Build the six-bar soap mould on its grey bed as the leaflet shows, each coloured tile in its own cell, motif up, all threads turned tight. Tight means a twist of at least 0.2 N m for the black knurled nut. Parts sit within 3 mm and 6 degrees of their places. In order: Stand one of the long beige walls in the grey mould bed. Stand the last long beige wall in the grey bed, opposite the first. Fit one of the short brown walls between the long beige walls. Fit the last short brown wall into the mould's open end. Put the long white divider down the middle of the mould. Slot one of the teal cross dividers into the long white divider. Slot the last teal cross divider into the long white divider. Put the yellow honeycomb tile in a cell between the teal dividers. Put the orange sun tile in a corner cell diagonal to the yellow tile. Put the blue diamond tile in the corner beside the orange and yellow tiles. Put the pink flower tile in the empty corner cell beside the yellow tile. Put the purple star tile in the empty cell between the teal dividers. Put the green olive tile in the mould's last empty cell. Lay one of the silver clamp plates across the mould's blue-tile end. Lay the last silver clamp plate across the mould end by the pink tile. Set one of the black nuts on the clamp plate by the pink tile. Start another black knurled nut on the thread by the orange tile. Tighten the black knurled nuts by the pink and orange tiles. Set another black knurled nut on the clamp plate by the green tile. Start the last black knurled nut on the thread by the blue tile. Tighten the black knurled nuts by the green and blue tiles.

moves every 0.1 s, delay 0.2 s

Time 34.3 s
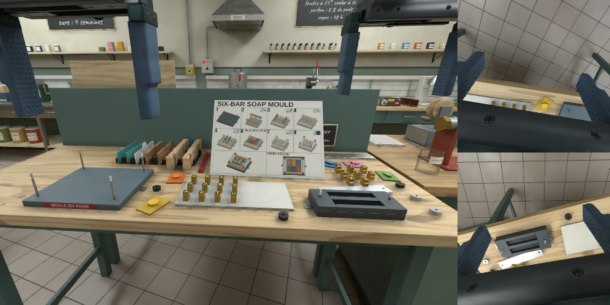C519 R552507324500600500401500515110e570482257 L464510300500600500401500514110e405485264 E507519

hold
R500499500 L500499500
R500495500e500495500 L500495500e500495500
R500490500e500490500 L500490500e500490500
R500486500e500485500 L500486500e500485500
R500482500e500482500 L500482500e500482500
R500478500e499480501 L500478500e501479500
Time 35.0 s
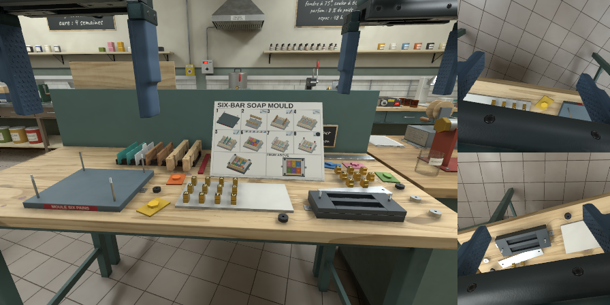C519 R552507324500600500401500515110e569482257 L464510300500600500401500514110e405485264 E507519

R500474500e497480502 L500474500e502478500
R500476500e498480502 L500476500e501479500
R499480500e500480500 L500479500e500480500
R500481500e501480500 L500481500e499480500
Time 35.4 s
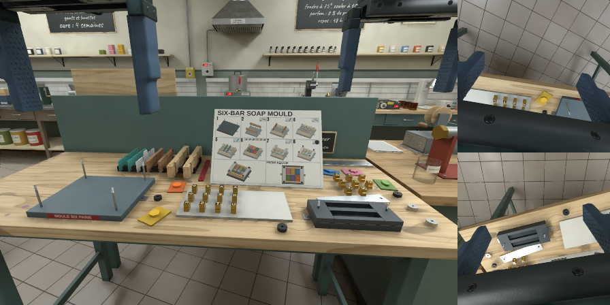C519 R552506324500600500401500515110e569482257 L464509300500600500401500514110e406484264 E507519

R500479500e500480500 L500480500e500480500
R500478500e499480500 L500479500e500480500
R500480500e500479500 L500480500e500480500
R500482500e501479499 L500481500e499480500
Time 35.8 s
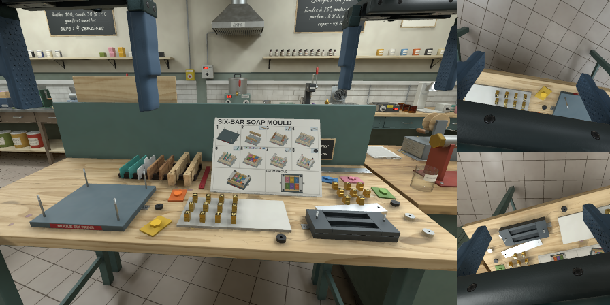C519 R552506324500600500401500515110e569482257 L464508300500600500401500514110e406484264 E507519

R500480500e501479500 L500480500e500480500
R500479500e500479500 L500480500e500479500
R500479500e500479500 L500479500e500479500
R500480500e500479500 L500480500e500479500
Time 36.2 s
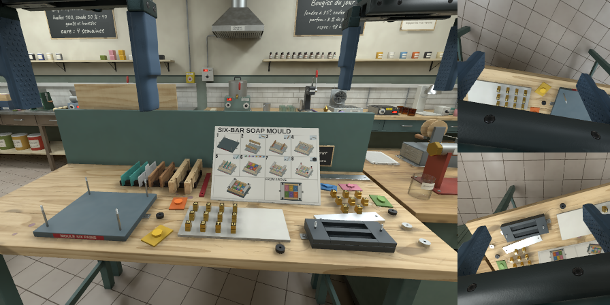C519 R551506324500600500401500515110e569482257 L464508300500600500401500514110e406484264 E507519

R500479500e500479500 L500479500e500479500
R500479500e500479500 L500478500e500479500
R500478500e500479500 L500478500e500479500
R500479500e500479500 L500480500e500479500
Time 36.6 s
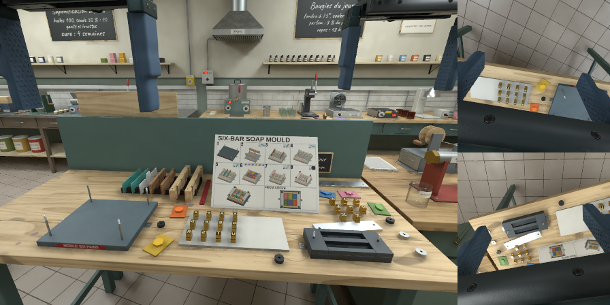C519 R552506324500600500401500515110e569482257 L464509300500600500401500514110e406484264 E507519

R500480500e500479500 L500480500e499479500
R500480500e500479500 L500479500e500479500
R500480500e500479500 L500479500e500479500
R500479500e500479500 L500479500e500479500
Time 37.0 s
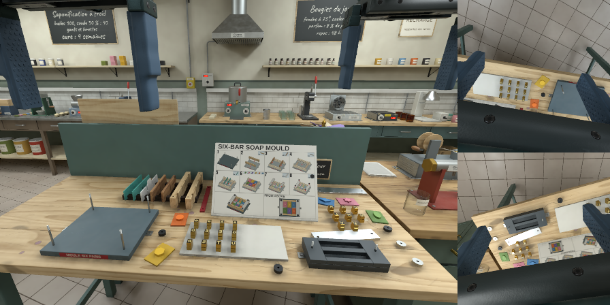C519 R551506324500600500401500515110e569482257 L464508300500600500401500514110e406484264 E507519

R500479500e500479500 L500480500e500479500
R500480500e501479500 L500480500e499479500
R500483500e502479499 L500483500e498480500
R500487500e503480498 L500487500e497482500
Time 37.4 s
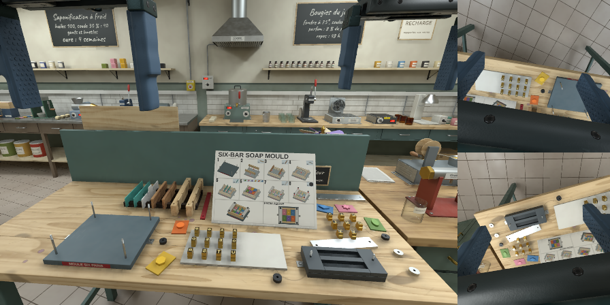C519 R552506324500600500401500515110e569482257 L464508300500600500401500514110e406484264 E507519

R500492500e502487499 L500492500e498489500
hold
L500499500
hold
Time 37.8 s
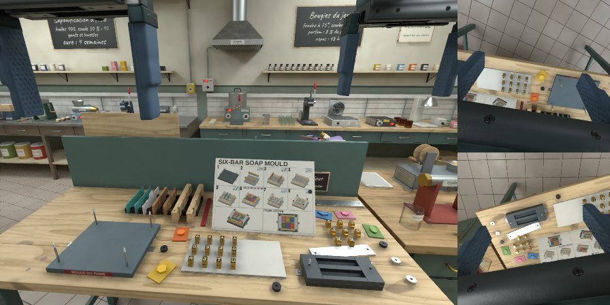C519 R551508324500600500401500515110e570482257 L464510300500600500401500514110e405485264 E507519

R500499500
hold
E499502
E492518
E482543
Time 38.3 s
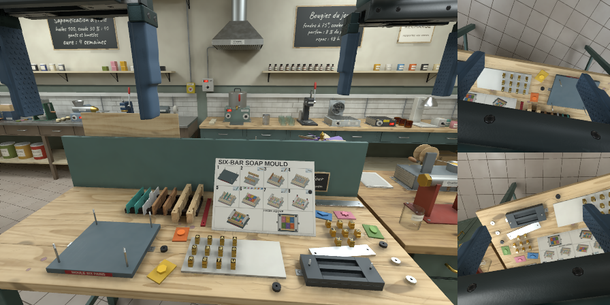C519 R551508324500600500401500515110e570482257 L464510300500600500401500514110e405485264 E507519

E474563
E473564
E481544
hold
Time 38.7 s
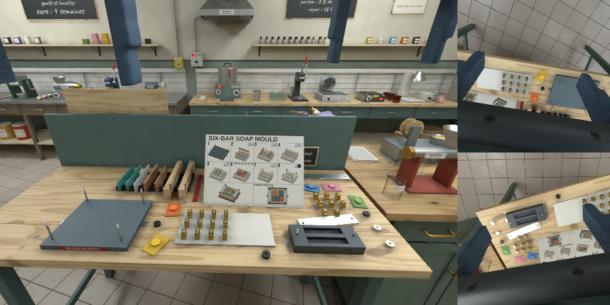C527 R546504327500600500400500509110e568479261 L460507298500600500400500508110e403481259 E504527

hold
hold
hold
hold
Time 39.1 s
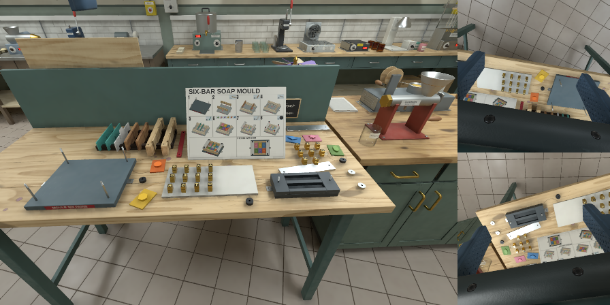C536 R539500331500600500400500503110e565475267 L455503297500600500400500502110e401477254 E500536

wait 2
B502502500
B504504500
B507507501
B510510501
B513514501
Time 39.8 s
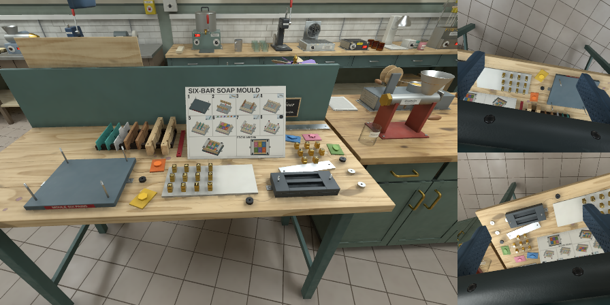C536 R539500331500600500400500503110e565475267 L455503297500600500400500501110e400477254 E500536

B516516501
B518519501
B521521501
B523524501
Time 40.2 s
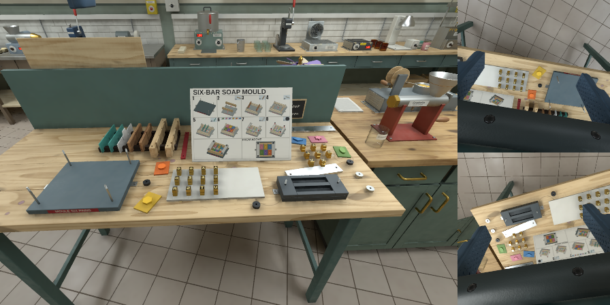C536 R539500331500600500400500503110e565475267 L455503297500600500400500501110e401477254 E500536

B525526502
B527528502
B530530502
B532532502
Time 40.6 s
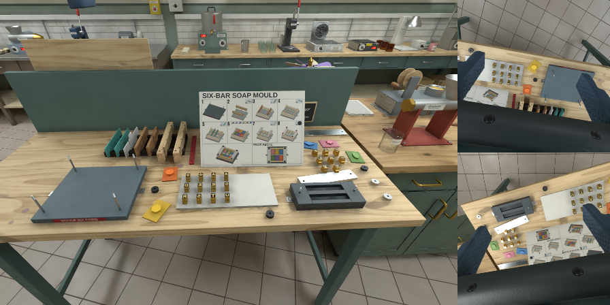C536 R539500331500600500400500503110e565475267 L455503297500600500400500501110e401477254 E500536

B533534502
B534535502
B535537503
B537538503
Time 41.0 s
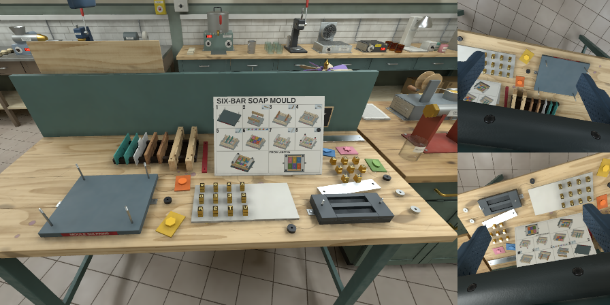C536 R539500331500600500400500503110e565475267 L455503297500600500400500501110e401477254 E500536

B538539503
B539539502
B539540502
B539540503
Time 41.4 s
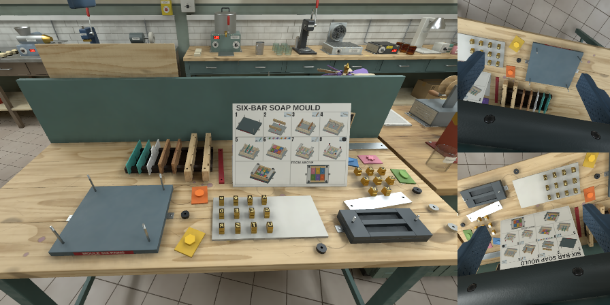C536 R539500331500600500400500503110e565475267 L455503297500600500400500501110e401477254 E500536

B539540503
B539540503
B538540502
B538539502
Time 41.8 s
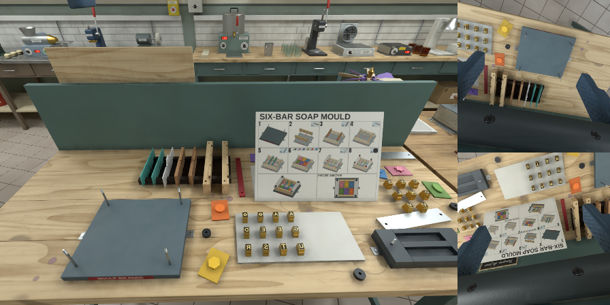C536 R539500331500600500400500503110e565475267 L455503297500600500400500501110e401477254 E500536

B537538503
B536537503
B535536502
B534535502
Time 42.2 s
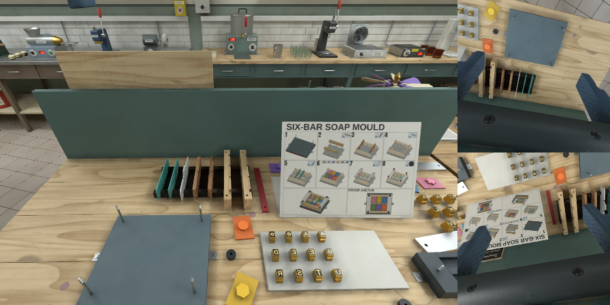C536 R539500331500600500400500503110e565475267 L455503297500600500400500501110e401477254 E500536

B532533502
B531531502
B529529502
B526527502
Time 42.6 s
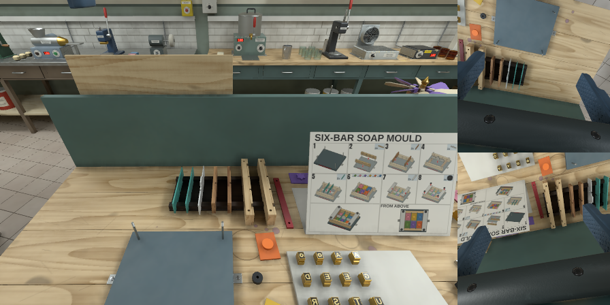C536 R539500331500600500400500503110e565475267 L455503297500600500400500501110e401477254 E500536

B524525502
B522523502
B519520501
B517517501
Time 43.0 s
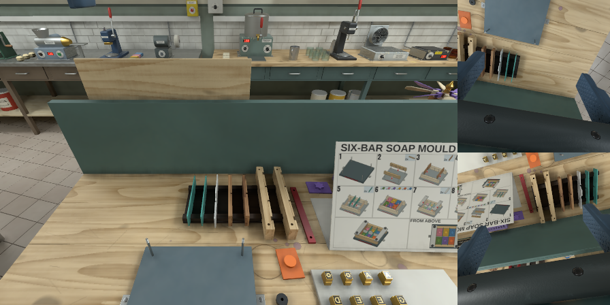C536 R539500331500600500400500503110e565475267 L455503297500600499400500501110e401477254 E500536

B514514501
B511512501
B508509500
B506506500
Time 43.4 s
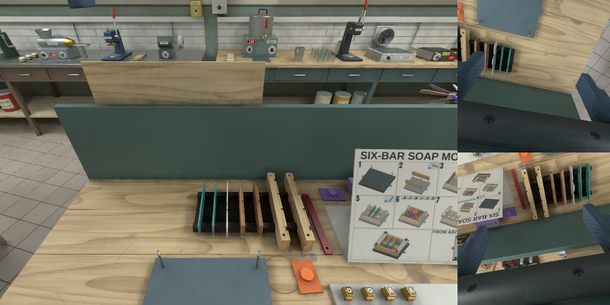C536 R539500331500600500400500503110e565475267 L455503297500600500400500501110e401477254 E500536

hold
hold
hold
hold
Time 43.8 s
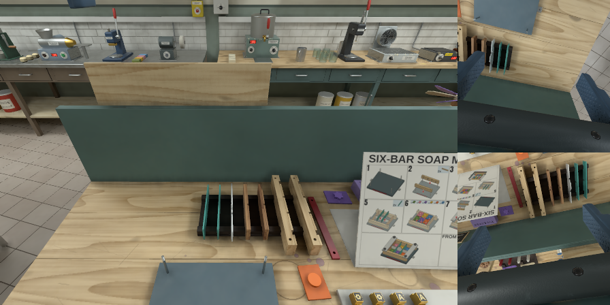C536 R539500331500600500400500503110e565475267 L455503297500600499400500501110e401477254 E500536

hold
hold
hold
hold
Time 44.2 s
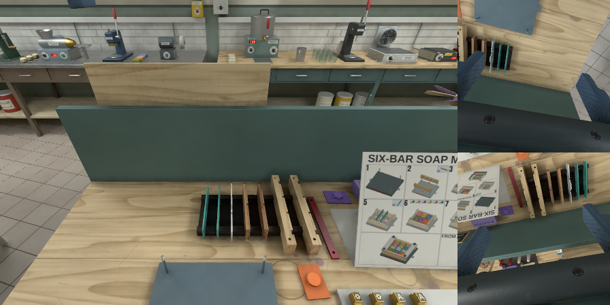C536 R539500331500600500400500503110e565475267 L455503297500600500400500501110e401477254 E500536

R500506501500500500460 L496505502e494505505
R500514504500500500460e511505505 L492511505e488511509
R500525507500500500460e519510510 L485520509
R500535511500500500460e523515514 L479528512
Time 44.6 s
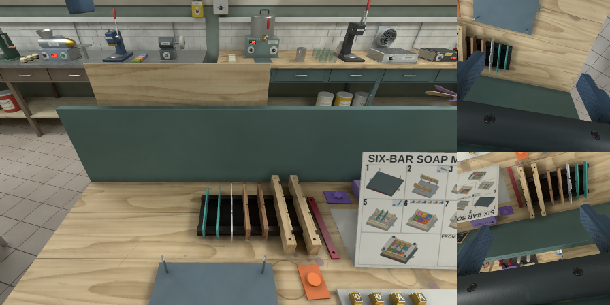C536 R539502332500600500400500503099e565475267 L454504298500600500400500502110e400478255 E500536

R500546513500500500460e526521519 L472536515
R499554515e524523520 L468542517
R499557516e517519517 L465546519
R500558516e514521518 L464547519
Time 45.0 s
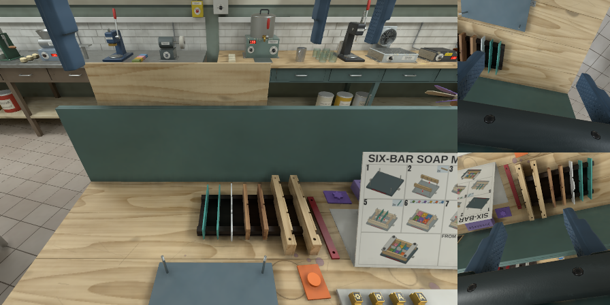C536 R539519336500600500400500503063e575481273 L444517303500600500400500501110e391485257 E500536

R500558516e512525520 L465547518
R500559516e508525519 L465547519
R500559516e507528520 L465546519e478536504
R499559516e506530521 L465546519
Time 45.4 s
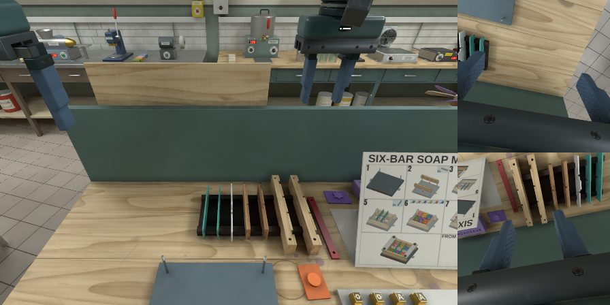C536 R538544343500600500400500502046e582491281 L429537311500600499400500502110e380497258 E500536

R499559517e501528520 L465546519
R500559517e497526518 L466545518
R500558516e494526518 L470539515e489526500
R499558516e495533519 L475532513e491523501
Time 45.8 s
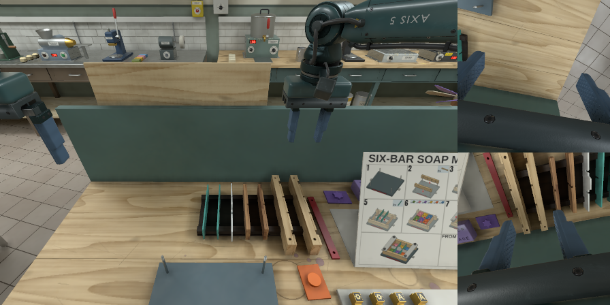C536 R538570350500600500400500502046e583503289 L414557320500600499400500502110e372511259 E500536

R499558516500501500500e495537518 L483522509
R500559516 L490514506
R500556515 L495506503
R499554514
